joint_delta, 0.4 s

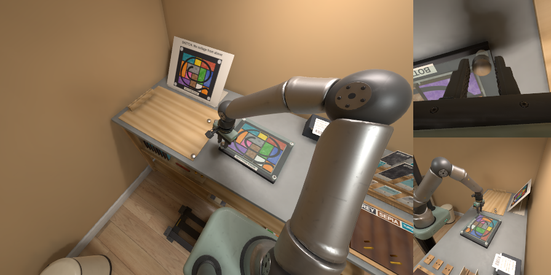R joints -9 40 45 112 -40 45 -86, 380 333 56, 0 0 -100, 29 96 0, 31. Torso joints 510. Base. Camera -6 188 690, 49 30 -82, 53 -85 0

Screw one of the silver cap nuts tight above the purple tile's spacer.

R523517534499468517350473
